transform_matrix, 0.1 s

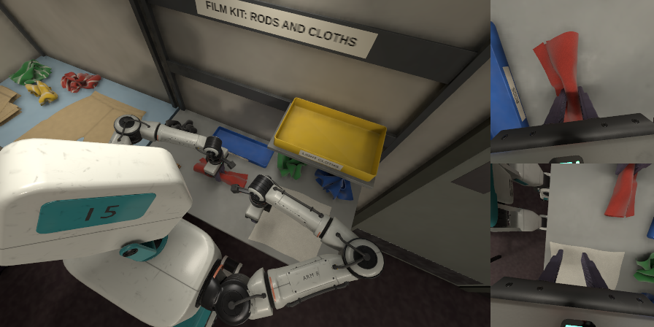R 328 -186 112, 0 0 -100, 100 -1 0, 46. L 449 59 17, 0 0 -100, -100 1 0, 29. Base. Camera 77 -259 973, 44 22 -87, 43 -90 -1
right matrix: 0.010 1.000 -0.003 0.328 1.000 -0.010 -0.001 -0.186 -0.001 -0.003 -1.000 0.112; gripper: 0.046
left matrix: -0.014 -1.000 0.004 0.449 -1.000 0.014 0.002 0.059 -0.002 -0.004 -1.000 0.017; gripper: 0.029
base: 0.000 0.000 0.000

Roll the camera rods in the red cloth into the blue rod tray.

right matrix: 0.010 1.000 -0.003 0.329 1.000 -0.010 -0.001 -0.186 -0.001 -0.003 -1.000 0.112
left matrix: -0.014 -1.000 0.003 0.449 -1.000 0.014 0.001 0.059 -0.001 -0.003 -1.000 0.015; gripper: 0.019
